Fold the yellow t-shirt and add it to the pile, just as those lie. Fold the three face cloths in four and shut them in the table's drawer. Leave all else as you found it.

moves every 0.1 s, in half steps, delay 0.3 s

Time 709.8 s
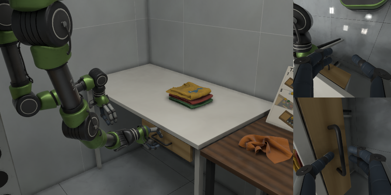C523 R504693567565561545450579466031t500474646i512522647m488522647e439619473 L446670579536588468445548569044t500531646i512470647m488470646e364622537

R468454460497508508500 L493480502503506502500
R471450452494510511500t500495500i500506500m500505500 L493480502503506502500t500505500i500495500m500496500
R479448446494508511500t500497500i500504500m500503500 L493480502503506502500
R483448441493508509500t500493500i500508500m500507500 L493480502503506502500t500505500i500495500m500495500
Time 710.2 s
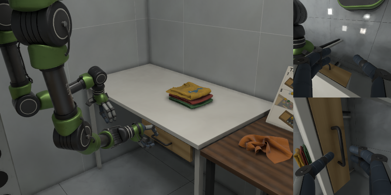C523 R499687562565562544448578466035t500473646i512525647m488526647e434621462 L445667579534589469447546571051t500535646i512466647m488466646e364622537

R489450440493510509500t500497500i500503500m500503500 L492480501504508501500
R491450440493510509500t500492500i500508500m500508500 L492480501504508501500t500505500i500495500m500494500
R495452442491510511500t500497500i500503500m500504500 L492480501503506502500m500496500
R496454443493512515500t500491500i500509500m500509500 L493480502503506502500t500505500i500494500m500494500
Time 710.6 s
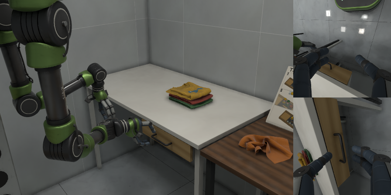C523 R495679554563567539442574466044t500469646i512530647m488530647e430622448 L444664580532590469449544574059t500539646i512462647m488463646e365622537

R496454446495514519500t500497500i500503500m500503500 L493480502503506502500i500496500m500496500
R497454449497516520500t500491500i500509500m500509500 L492480501503506502500t500506500i500494500m500494500
R498456450498518522500t500497500i500503500m500504500 L490478503503506502500t500504500m500496500
R498458450497518523500t500491500i500509500m500509500 L490480503503506502500t500506500i500494500m500494500
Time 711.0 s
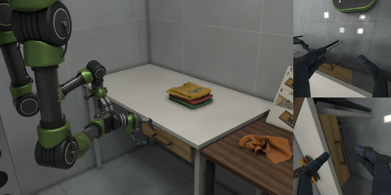C523 R494669542559575530433566467060t500461646i512538647m488538647e428622438 L442660581529591470452541577071t500545646i512456647m488456646e365622537

R500458452497518523500t500496500i500504500m500504500 L490480503506506502500
R501458453496516522500t500491500i500509500m500509500 L492480501506506502500t500505500i500495500m500495500
R503460451497516520500t500496499i500504499m500504499 L492480501503506502500t500504500i500496499m500496500
R503464454497516520500t500493499i500508499m500508499 L493480502503506502500t500505500i500495499m500495500
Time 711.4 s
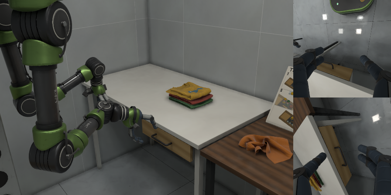C523 R493662532551583523421555474074t500454646i512545647m488545647e426621433 L441656581526592471454539580083t500550646i512451647m488451647e365622537

R505468461498514519500t500495500 L493482502503506502500t500504500i500495500m500495500
R505472468498512516500t500494500i500506500m500506500 L494486501t500503500
R505478474497510513500t500497500i500503500m500503500 L494488501502504501500t500503500i500497500m500497500
R504482478497508510500t500497500i500503500m500503500 L496490499502504501500
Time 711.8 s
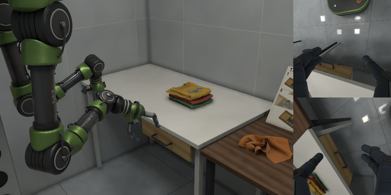C523 R494656525542589518413545480085t500448645i512551647m488551647e424621431 L440653582524593472456536582092t500555646i512446647m488446647e365622538

R504486482498506509500 L497492500
Ri500502500m500502500 L497494500
R499496494
L498498499
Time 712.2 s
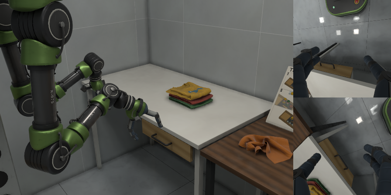C523 R495651519534593513408536486097t500442645i512556647m488556646e423621432 L439651582522594473459535584100t500559646i512442647m488442647e366622538

hold
hold
hold
hold
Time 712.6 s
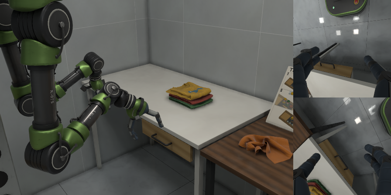C523 R495651518533594513407534487099t500441645i512558647m488558647e423621433 L439651582522594473459534584100t500559646i512442647m488442647e366622538

hold
hold
hold
hold
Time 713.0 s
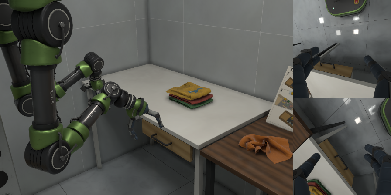C523 R495651518533594513407534487099t500441645i512558647m488558647e423621433 L439651582522594473459534584100t500559646i512442647m488442647e366622538

hold
hold
hold
hold
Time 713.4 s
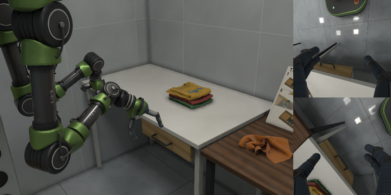C523 R495651518533594513407534487099t500441645i512558647m488558647e423621433 L439651582522594473459534584100t500559646i512442647m488442647e366622538

done
